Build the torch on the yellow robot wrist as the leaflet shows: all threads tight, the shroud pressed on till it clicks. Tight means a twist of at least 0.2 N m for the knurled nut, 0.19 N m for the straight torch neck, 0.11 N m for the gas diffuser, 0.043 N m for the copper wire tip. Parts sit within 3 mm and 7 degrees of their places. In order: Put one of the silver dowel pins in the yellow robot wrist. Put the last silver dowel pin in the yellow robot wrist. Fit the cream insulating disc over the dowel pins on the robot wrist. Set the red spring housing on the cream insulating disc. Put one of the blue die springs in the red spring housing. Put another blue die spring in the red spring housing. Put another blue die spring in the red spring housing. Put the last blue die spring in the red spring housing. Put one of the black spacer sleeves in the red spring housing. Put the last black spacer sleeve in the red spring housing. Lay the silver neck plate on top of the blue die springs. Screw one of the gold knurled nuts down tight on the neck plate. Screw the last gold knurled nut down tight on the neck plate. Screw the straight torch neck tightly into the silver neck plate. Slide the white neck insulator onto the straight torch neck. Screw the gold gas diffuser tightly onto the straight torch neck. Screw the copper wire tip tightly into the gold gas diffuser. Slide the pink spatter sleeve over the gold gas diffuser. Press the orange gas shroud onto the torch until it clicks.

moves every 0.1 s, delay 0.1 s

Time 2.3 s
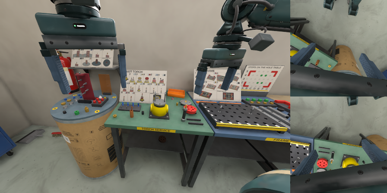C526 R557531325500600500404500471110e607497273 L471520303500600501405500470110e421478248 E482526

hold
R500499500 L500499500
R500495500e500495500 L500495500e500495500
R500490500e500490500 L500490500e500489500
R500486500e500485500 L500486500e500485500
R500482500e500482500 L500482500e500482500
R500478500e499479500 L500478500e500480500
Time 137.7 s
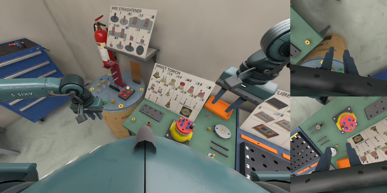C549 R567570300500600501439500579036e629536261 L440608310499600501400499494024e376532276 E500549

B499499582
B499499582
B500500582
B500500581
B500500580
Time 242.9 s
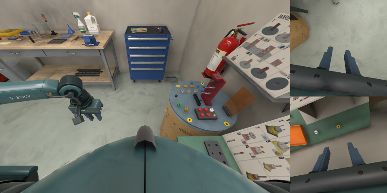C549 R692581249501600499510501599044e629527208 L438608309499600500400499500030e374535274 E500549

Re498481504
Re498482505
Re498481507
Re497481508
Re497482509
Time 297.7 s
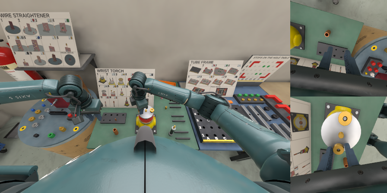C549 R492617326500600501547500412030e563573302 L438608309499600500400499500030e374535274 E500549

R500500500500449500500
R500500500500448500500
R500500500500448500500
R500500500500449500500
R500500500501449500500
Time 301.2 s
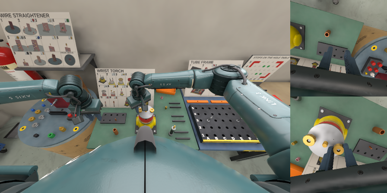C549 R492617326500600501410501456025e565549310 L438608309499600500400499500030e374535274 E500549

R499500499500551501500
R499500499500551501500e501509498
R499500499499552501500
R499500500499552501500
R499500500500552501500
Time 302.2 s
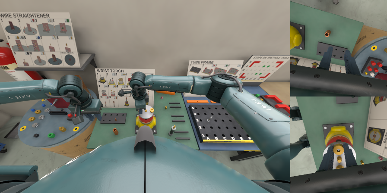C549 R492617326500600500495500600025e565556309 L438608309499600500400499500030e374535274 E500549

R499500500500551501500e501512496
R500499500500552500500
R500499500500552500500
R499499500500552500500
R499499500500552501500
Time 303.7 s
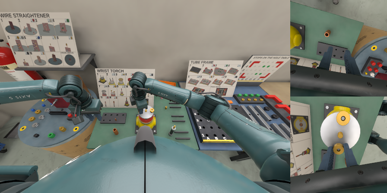C549 R492617326500600501523501403025e562575301 L438608309499600500400499500030e374535274 E500549

R500500500500510500500
hold
hold
R500500500500501500510
R500500500500501500505
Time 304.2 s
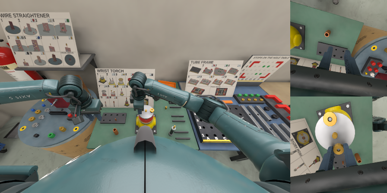C549 R492617326500600501497501400025e562576300 L438608309499600500400499500030e374535274 E500549

hold
hold
hold
hold
R500494500
R501488499500498500513
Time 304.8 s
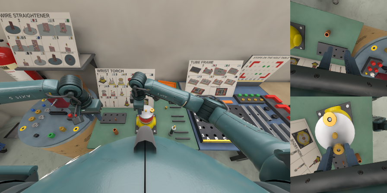C549 R492617326500600501496501400030e562576300 L438608309499600500400499500030e374535274 E500549

R506486498500492500500
R513489496500486500500
R519494493500483500500
R523498491500482500500
R524500491500482500500
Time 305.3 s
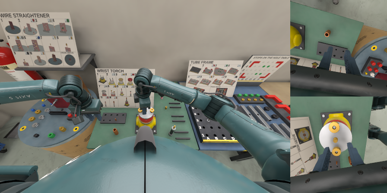C549 R499611323500600501518501402043e567574301 L438608309499600500400499500030e374535274 E500549

R525501491500482499500e528492497
R525501490500482499500e530487498
R526501491500482500500e529489496
R526502491499483500500
R525502490499483500500
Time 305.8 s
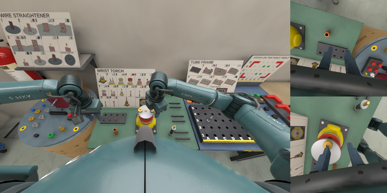C549 R513612318500600501551501414043e583570299 L438608309499600500400499499030e374535274 E500549

R525503490500482499500
R525505491500482499500
R525506491500482500500
R525506491500482500500
R525506491500483500500
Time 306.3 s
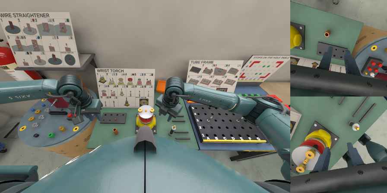C549 R527614313500600501577501436043e597567292 L438608309499600500400499500030e374535274 E500549

R524506491500483500500
R523507491500482499500
R522509492500483499500
R516514494500486500500
R510517496500490500500
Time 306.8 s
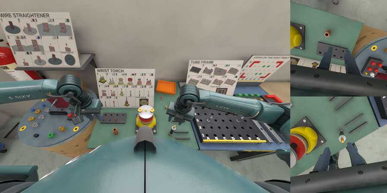C549 R539618308500600501594500465043e609564283 L438608309499600500400499500030e374535274 E500549

R505512498499495500500
hold
R500500500500500500500
hold
R500502500
R500513500
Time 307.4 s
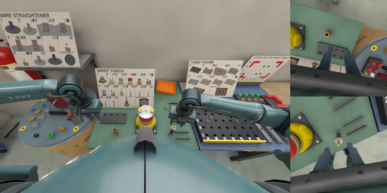C549 R541622307500600501596500471043e612565280 L438608309499600500400499500030e374535274 E500549

R499526500
R499532499
R499530498
R500520499
R500510500
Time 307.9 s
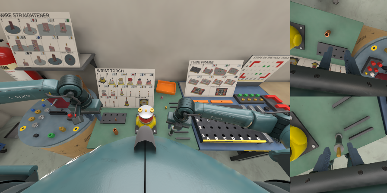C549 R541636306500600500596500471043e610570278 L438608309499600500400499500030e374535274 E500549

hold
hold
hold
R501500500500500500460
R501500500500500500460
R500500500500500500461
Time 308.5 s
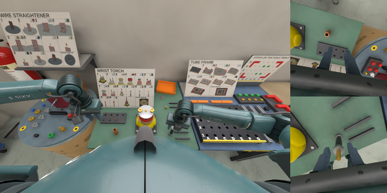C549 R541638307500600501596500471039e610571278 L438608309499600500400499500030e374535274 E500549

hold
hold
hold
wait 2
R499494500500497500500
R499487500500493500500
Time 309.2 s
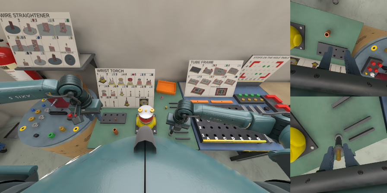C549 R541638307500600501596500471023e610571278 L438608309499600500400499500030e374535274 E500549

R498482501500489500500e501489507
R496480502500485500500
R493479504500483499500
R489479505500483500500
R487480505500483500500
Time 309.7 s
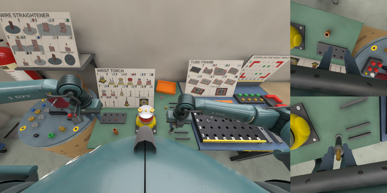C549 R539628308500600501600500494023e609566282 L438608309499600500400499500030e374535274 E500549

R487480506500482500500
R487480506500482500500
R488480506500483500500
R487480506500483500500
R487480506501482500500
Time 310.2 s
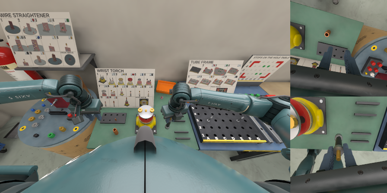C549 R532617311500600500596500528023e604562289 L438608309499600500400499500030e374535274 E500549

R487481506501482500500
R487480506500482500500
R488480506500483500500
R487480506500483500500
R487480506500482500500
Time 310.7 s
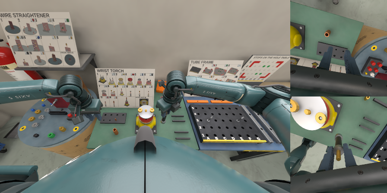C549 R525607314500600501581499559023e598557296 L438608309499600500400499500030e374535274 E500549

R487480506500482500500
R488480506500483500500
R488481506500483500500
R487482506500482500500
R485483507500482500500
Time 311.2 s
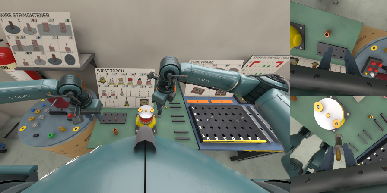C549 R518596318500600501556500583023e591551302 L438608309499600500400499500030e374535274 E500549

R483485507500483500500
R482489508501483500500
R481492509501482500500
R480494510500482500500
R479494510500483500500
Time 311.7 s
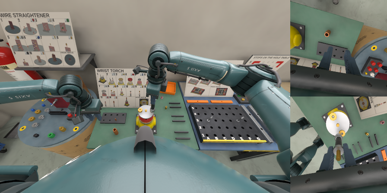C549 R509589322500600501525499597023e581547307 L438608309499600500400499500030e374535274 E500549

R480494509500484500500
R488496505500490500500
hold
hold
R501509501
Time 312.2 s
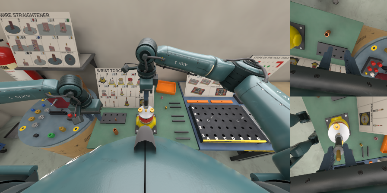C549 R501587326500600500503500600023e573545310 L438608309499600500400499500030e374535274 E500549

R500518501
R500515500
R500507499
R500504500
R500504500
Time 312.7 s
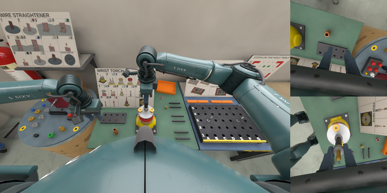C549 R501592326500600500503500600023e574547309 L438608309499600500400499500030e374535274 E500549

R500504500
R500504500
R500504500
R500505500
R500504500
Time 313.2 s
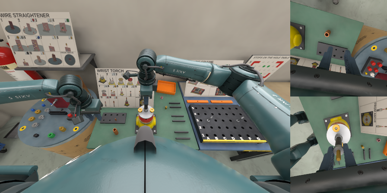C549 R501595326500600500503500600023e574549309 L438608309499600500400499500030e374535274 E500549

R500503500
hold
hold
R500502500500520500500
R500502500500541500500
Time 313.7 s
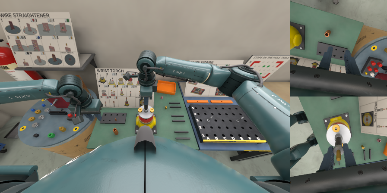C549 R501596326500600500507500600023e574549309 L438608309499600500400499499030e374535274 E500549

R500502500500549500500
R500502500500550500500
R500502500500550500500
R500502500500550501500
R500502500500550501500
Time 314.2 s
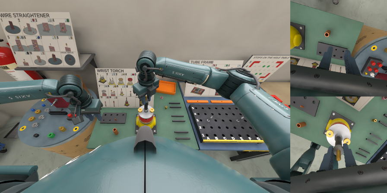C549 R501596326500600501584499554023e573552308 L438608309499600500400499500030e374535274 E500549

R500502500499549500500
R500502500499549500500e500495501
R500502500499550500500
R500502500500550500500
R500502500500550500500
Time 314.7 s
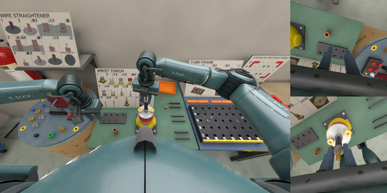C549 R501596326500600500593500464023e573552308 L438608309499600500400499500030e374535274 E500549

R500502501500550500500
R500502500500549501500
R501502500500549501500
R501502500499546500500
R501502500499529500500
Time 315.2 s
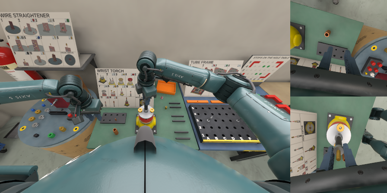C549 R501596326500600501527501404023e573556307 L438608309499600500400499500030e374535274 E500549

R501502500500510500500
hold
hold
R501502500500500500510
R501502500500500500508
hold
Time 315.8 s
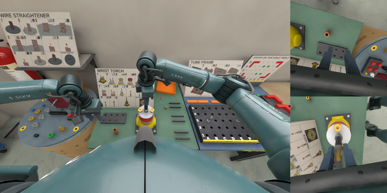C549 R501596326500600500510501401023e572557307 L438608309499600500400499500030e374535274 E500549

hold
hold
R499498500500500499500
R499497500500496498500
R499497500500477499500
R499499500500456500500e503481504
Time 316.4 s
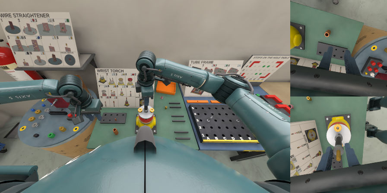C549 R501596326501600500512500401031e571557307 L438608309499600500400499500030e374535274 E500549

R500500501499447500500
R500499501499446500500
R500500500500446500500
R500500499500446500500
R500500500499446500500
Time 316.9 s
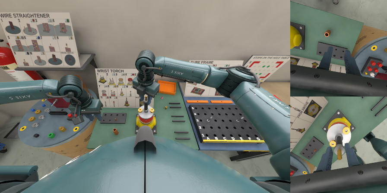C549 R501596326501600500588499452031e573550309 L438608309499600500400499499030e374535274 E500549

R500500501500446500500
R500500500500445500500
R500500499499445500500
R500500500499446500500
R500500501500446500500
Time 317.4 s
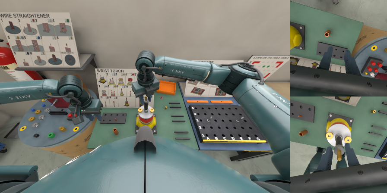C549 R500596326501600500585499552031e573547309 L438608309499600500400499500030e374535274 E500549

R500500500500446500500
R500500499500446500500
R500500500499445500500
R500500500499446500500
R499500500500446500500
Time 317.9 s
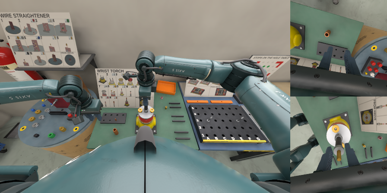C549 R501596326501600500498500600031e573545310 L438608309499600500400499500030e374535274 E500549

R500500500500446500500
R500499500499446500500
R500500500499446500500
R500500500500445500500
R500500500500445500500
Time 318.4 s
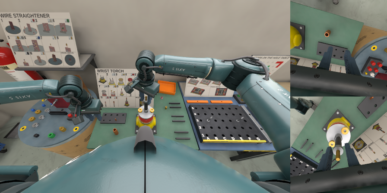C549 R500596326501600500413501550031e573543310 L438608309499600500400499500030e374535274 E500549

R500500500500446500500
R500500500499446500500
R500500500499445499500
R500500500500446499500
R500500500500446500500
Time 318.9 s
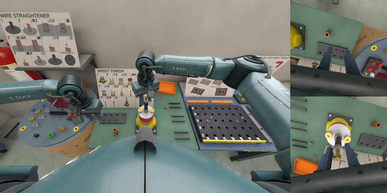C549 R500596326501600500414501450031e573541310 L438608309499600500400499500030e374535274 E500549

R500500500500449500500
R500500500500469500500
R500500500500489500500
hold
R500500500500501500469
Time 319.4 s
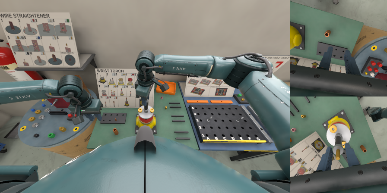C549 R501596326501600501466501406031e573540310 L438608309499600500400499500030e374535274 E500549

hold
hold
hold
R500500500500504500500
R500500500500523500500
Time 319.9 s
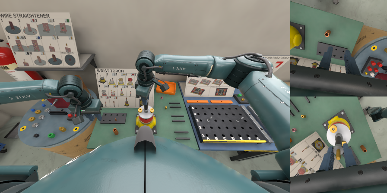C549 R501596326501600501466501406023e573540310 L438608309499600500400499500030e374535274 E500549

R500500500500544500500
R500500500500552500500
R499500499500554500500
R499500499501555500500
R499500499501555500500
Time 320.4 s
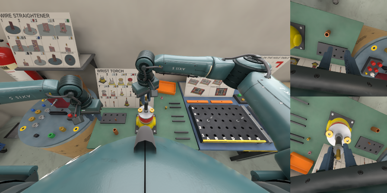C549 R501596326502600500410501456023e573541310 L438608309499600500400499500030e374535274 E500549

R499500499501554500500
R499500499501554500500
R499500499501554501500
R498500499501555501500
R498500499500555501500
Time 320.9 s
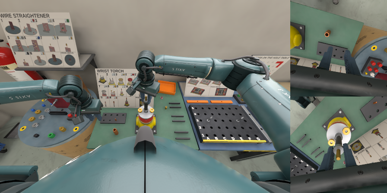C549 R501596326502600500417501555023e573543310 L438608309499600500400499500030e374535274 E500549

R498500499501554501500
R498500500501554501500
R498500500501554501500
R497500500501555501500
R497500500501555501500
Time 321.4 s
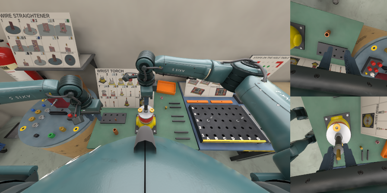C549 R501596326502600500506500600023e573545310 L438608309499600500400499500030e374535274 E500549

R498500501501554500500
R498500501501554500500
R498500501502555500500
R498500501502555500500
R498500501502555500500
